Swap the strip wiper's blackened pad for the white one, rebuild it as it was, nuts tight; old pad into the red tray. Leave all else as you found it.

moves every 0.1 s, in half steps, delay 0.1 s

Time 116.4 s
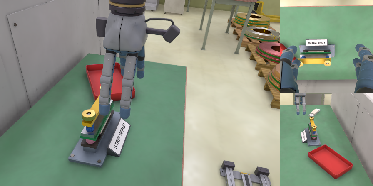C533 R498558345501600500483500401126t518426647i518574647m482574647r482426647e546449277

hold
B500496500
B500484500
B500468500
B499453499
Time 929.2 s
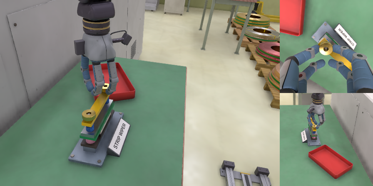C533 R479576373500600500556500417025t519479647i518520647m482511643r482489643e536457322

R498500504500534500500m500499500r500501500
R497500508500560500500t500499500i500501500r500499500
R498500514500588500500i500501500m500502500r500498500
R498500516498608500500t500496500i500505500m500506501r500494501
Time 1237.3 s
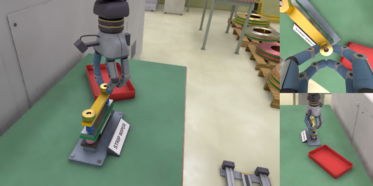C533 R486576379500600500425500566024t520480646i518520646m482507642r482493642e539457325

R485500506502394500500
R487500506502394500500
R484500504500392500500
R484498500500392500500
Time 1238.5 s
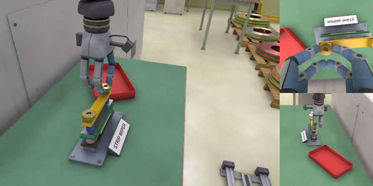C533 R479576377500600500484500401024t519479646i518519646m482507642r482493642e535458324

R500500484502402500500i502484494m500498499
R505500487500420502500i502485494r500502499
R501500492500446502500t499511496i502485494
R500500496500474500500i502485495
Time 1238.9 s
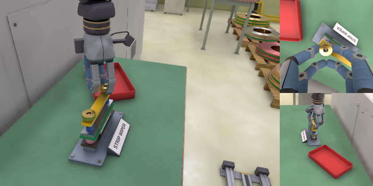C533 R480576374500600500552500415024t519479646i518519646m482507642r482493642e536457322

Ri502486495
Ri502486495
Ri502485495
R500500500500502500500t500506499i501492498m500499500r500501500
R500500500500508500500t501500500i500499500m500499500r500501500
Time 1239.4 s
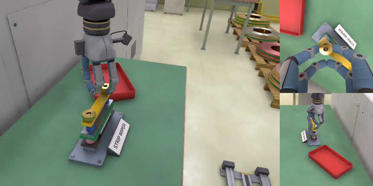C533 R480576373500600500557500418024t519479646i518519646m482507642r482493642e536457322

R498500502500520500500t500499500i500501500m500501500r500499500
R496500504500534500500
R497500508498558500500t499500500i500501500m500502500r500498500
R498500514498588500500t500499500i500501500
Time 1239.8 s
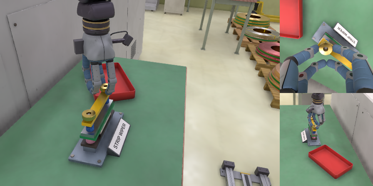C533 R479576374500600500546500411028t519477647i518521647m482508642r482492642e536457322

R500500516500608500500t500495500i500505500m500506501r500494501
R500500518500614500500t500492500i500507500m500515503r500485503
R504500518498616500500t500495500i500506500m500516503r500484503
R508502515498616500500t500499500i500503500m500513503r500487503
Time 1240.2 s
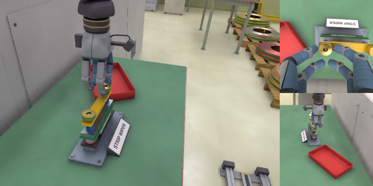C533 R479576377500600501480500402036t519473647i518525647m482513643r482487643e535458324

R512500513498616498500m500508502r500492502
R513500511500616498500
R515500510500616500500
R517500506500616500500
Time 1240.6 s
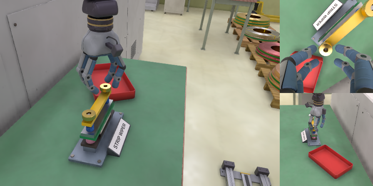C533 R481576380500600500410500457040t519472647i518528647m482527647r482473647e536458326

R518500502498616500500m500501500r500499500
R518502498498616500500
R515500494500616500500
R515500490500616500500
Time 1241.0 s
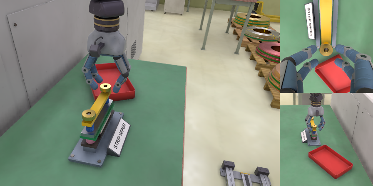C533 R485576380500600500403500526040t519472647i518528647m482527647r482473647e538457325

R513500488500616500500
R511500487498616500500
R506502483498616500500
R504500481498616500500
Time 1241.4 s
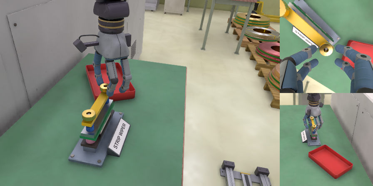C533 R487576377500600500462500592040t519472647i518528647m482528647r482472647e540455323

R500500484498616498500
R498500484498616500500
R494500485500616500500
R492500485500616500500
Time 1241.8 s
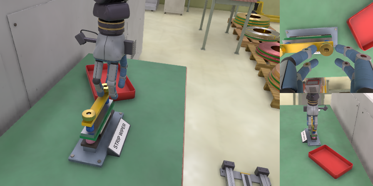C533 R487576374500600500531500595040t519472647i518528647m482528647r482472647e540455322

R486500487498616498500
R485500490498616500500
R483500494500616500500
R483500496500616500500
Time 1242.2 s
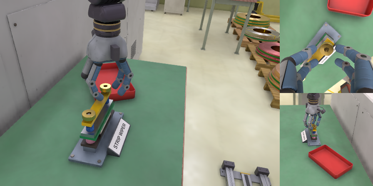C533 R485576372500600500591500542040t519472647i518528647m482528647r482472647e539455321

R482500500498616500500
R482500504498616500500
R486500504498592500500
R492500503500548500500
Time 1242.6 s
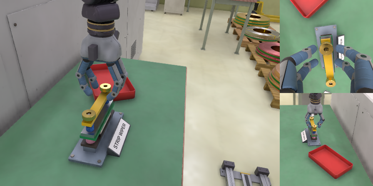C533 R481576372500600500589500455040t519472647i518528647m482528647r482472647e537456321

hold
hold
hold
Rt500504500i500496500m500496500r500504500
Rt500506500i500495500m500495500r500505500
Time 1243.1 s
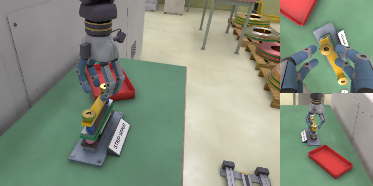C533 R481576372500600500583501445040t519472647i518528647m482528647r482472647e537456321

Ri500495500m500495500r500505500
Rt500506500i500495500m500495500r500505500
Rt500505500i500495500m500495500r500505500
Rt500502499i500497499m500497499r500503499
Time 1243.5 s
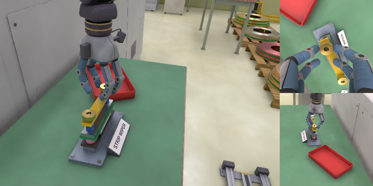C533 R481576372500600500583501445028t519479647i518522647m482522647r482478647e537456321

Rt500506497i500491497m500492497r500508497
Rt500510496i500485495m500487495r500513495
Rt500512496i500483494m500486495r500514495
Rt500512496i500483494
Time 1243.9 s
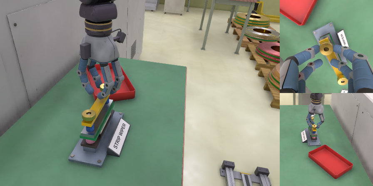C533 R481576372500600500583500445025t519480646i518521646m482512643r482488643e537456322

R502500500500496500500t500512496i500482494m500494498r500506498
R502500498500486500500
R506500497500470500500
R508500497500450500500
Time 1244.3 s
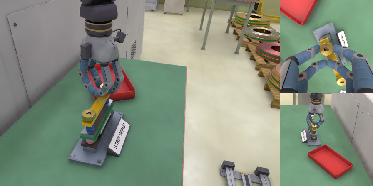C533 R481576372500600500587500450024t519480646i518520646m482507642r482493642e537456321

R512500497500426500500i500484495m500499500r500501500
R514500498502402500500t499511496i500486495
R516500500502388500500m500500501
R518500502502382500500t499510497i500486495r500500501
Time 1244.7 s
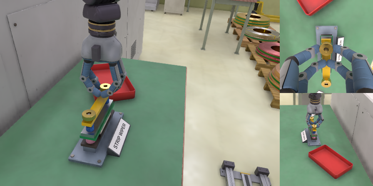C533 R483576372500600500600500504024t519480646i518520646m482507642r482493642e539455321

R517498506500380500500
R513498511500380500500i500487496m500501500r500499500
R512500515500380500500t499509497i500488496r500499500
R508500515502382502500t499506498i500490497m500504501r500496501
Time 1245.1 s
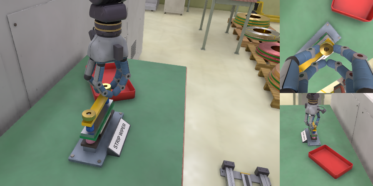C533 R487576373500600500565500576024t519481646i518521647m482508643r482492643e540455322

R508500515502382500500t499506498i501491497m500504501r500495501
R502500518502380500500m500504501r500496501
R498500518500380500500i501490497m500501500r500499500
R498500516500382500500t499509497i501486496m500496499r500504499
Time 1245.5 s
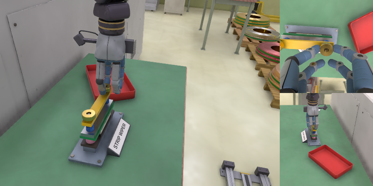C533 R487576376500600501498499600025t519480647i518521646m482511644r482488644e540455323

R492500515500382500500t499512496i501483494m500493497r500507497
R489500513502380500500i501482494m500493497r500507497
R487500512502380500500i501483494m500496498r500505498
R483500508502380500500t500510496i501485495m500500501r500501500
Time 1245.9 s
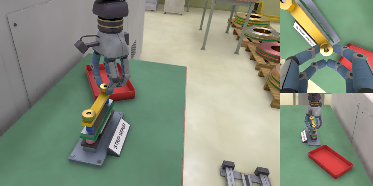C533 R486576379500600500419500558024t519481647i518520646m482507642r482493642e538457325

R483500508500380500500t499508497i501487496m500502501r500498501
R482500502500382500500t499508498i501489497m500503502r500497502
R482498500502382502500t499507498i501490497m500503501r500497502
R481498496502380502500i501491497m500503501r500497501
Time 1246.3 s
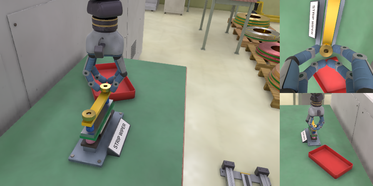C533 R482576380500600500402500480024t519480647i518520647m482509643r482491643e536458326

R485500490500380500500t499506498i501493498m500504501r500496501
R485500490500382500500i501494498m500504501r500496501
R490500483502382500500i501494498
R492500483502380502500t499508498i501491498m500499500r500501500
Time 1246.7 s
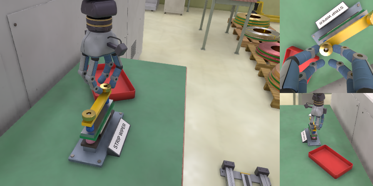C533 R480576378500600500449500414025t519479647i518520647m482513644r482487644e535458325

R496500480500380502500t500511496i501488496m500495498r500505498
R498500482500382500500t500512496i501486496m500493498r500507498
R500500484500394500500t500511497i501487496m500496499r500504499
R505500487500416500500t499509497i501489496m500499500r500501500
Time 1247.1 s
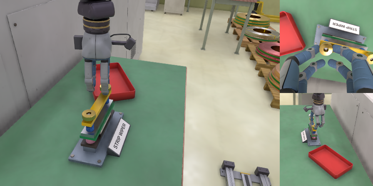C533 R479576375500600500528500404024t519480647i518520647m482509643r482492643e535457323

R505500491500446500500t499508497i501490497m500503501r500497501
R504500496500474500500t499507498i501492498m500505502r500495502
Rt500506498i501494498m500506502r500494502
Rt500505499i501495499m500505502r500495502
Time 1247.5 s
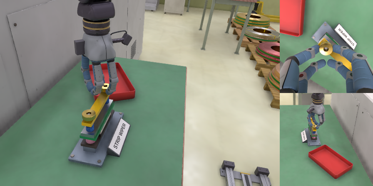C533 R480576373500600500558500418025t519479647i518520647m482511644r482489644e536457322

Ri501495499
R500500500500502500500t500503499i501498499m500501500r500499500
R500500500500508500500t500501500i500499500m500498499r500502499
R498500502500520500500t500499500i500501500m500498499r500502499
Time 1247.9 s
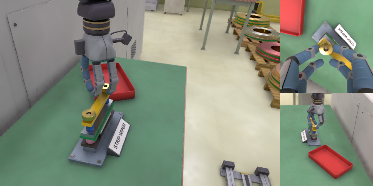C533 R480576373500600500556500417026t519479647i518521647m482514645r482486645e536457322

R496500504500536500500m500499500r500501500
R497500508500560500500t500499500i500501500m500501500r500499500
R497500512500586500500i500501500m500502500r500498500
R500500516498606500500t500496499i500505500m500506500r500494500
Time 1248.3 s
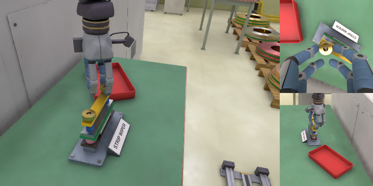C533 R479576374500600500528500404029t519477648i518522647m482513645r482487645e536457323

R500500518498614500500t499493499i500508500m500512501r500488501
R504500518500614500500i500506499m500512501r500488501
R508502515500614500500t500498499m500509501r500491501
R512500513500614500500t500501500m500505501r500495501
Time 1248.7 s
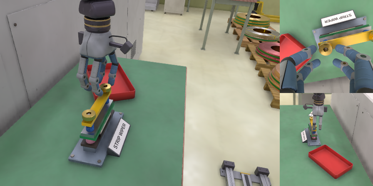C533 R480576378500600500444500417042t518470647i518528646m482525646r482475646e536458325

R514500513498616500500r500497501
R515500508498614500500
R517502506498614500500i500499500
R516500502498614498500m500501500
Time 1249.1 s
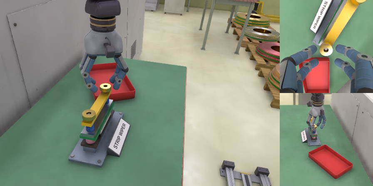C533 R483576380500600500401500483041t518472647i518529646m482527646r482472647e537458326

R516500500498616498500
R515500494500616500500
R515500492500614500500
R515500488500614500500
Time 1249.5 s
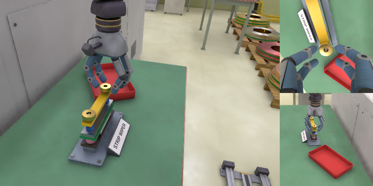C533 R486576379500600500420500560040t518472647i518528646m482528646r482472647e539457325

R511500487498614500500
R507500487498590500500
R503500494500548500500
hold
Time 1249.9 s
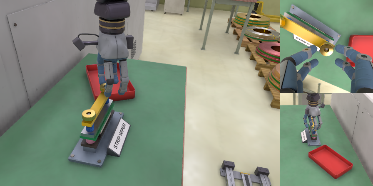C533 R488576377500600500468500595040t518472647i518528646m482528646r482472647e540456323

hold
hold
Rt500504500i500498500m500497500r500504500
Rt500505500i500494500m500493500r500505500
Rt500505500i500491500m500490500r500505500
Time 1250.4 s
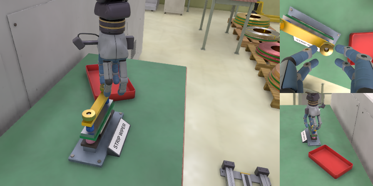C533 R488576377500600500469499595037t518474647i518527646m482527646r482474647e540455323

Rt500505500i500496500m500496500r500505500
Rt500505500i500496500m500495500r500505500
Rt500502499m500498499r500503499
Rt500505498i500491497m500492497r500508497
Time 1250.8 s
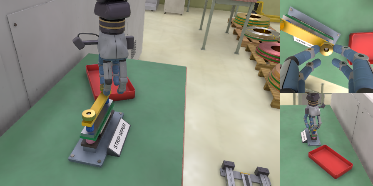C533 R488576377500600500468499595027t518479647i518522647m482519646r482480647e540455323

Rt500509496i500485495m500487495r500513495
R500500500500496500500t500510496i500483494m500487495r500513495
R498500502500486500500t500511496i500483494m500489496r500510496
R498500504500468500500i500482494m500494498r500506498
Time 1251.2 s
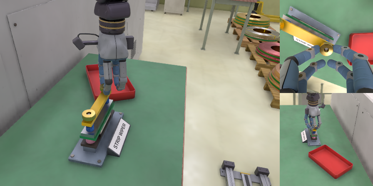C533 R487576377500600500465499594025t519480646i518521646m482507641r482493642e540456323

R497500506500448500500t500511497m500497500r500503500
R493500509500426500500
R489500511500404500500r500503499
R487500510502388500500
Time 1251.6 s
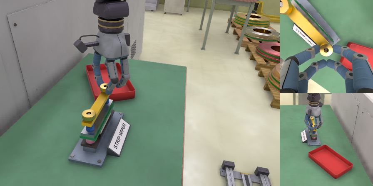C533 R486576379500600500432500573024t519480646i518520646m482506642r482493642e539456324

R485500508502382500500t499510496i500486495m500499499r500501499
R485498508502380500500t499508497i500488496m500501500r500499500
R485498506502380500500t498507498i500491497m500502501r500498501
R482498500502380500500t499507498i501491498m500503501r500497501
